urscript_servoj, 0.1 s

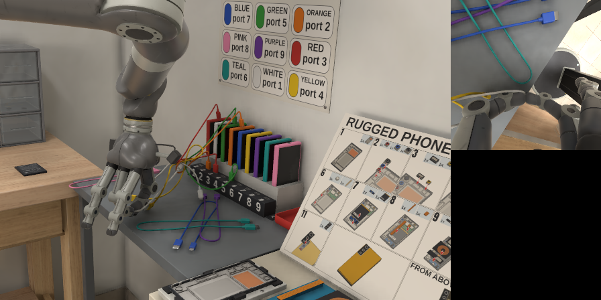R joints 67 89 63 115 109 -85 65, 460 -100 25, -15 -2 -99, -98 -14 15, 0, tips 0 -12 159, 30 103 172, 0 7 161, -30 103 173. Torso joints 916. Base. Camera -263 -810 473, 80 53 -29, 56 -83 4
servoj([1.1685, 1.5572, 1.1016, 2.0069, 1.9094, -1.4891, 1.1293])
rq_move(255)
set_thumb([0.000, -0.012, 0.159])
set_index([0.030, 0.103, 0.172])
set_middle([0.000, 0.007, 0.161])
set_ring([-0.030, 0.103, 0.173])
set_torso([0.916])
set_base([0.000, 0.000, 0.0000])

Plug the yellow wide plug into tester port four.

servoj([1.1548, 1.5672, 1.1029, 1.9854, 1.9041, -1.4881, 1.1230])
set_thumb([0.000, -0.008, 0.156])
set_middle([0.000, 0.001, 0.158])
set_base([0.000, 0.000, -0.0003])
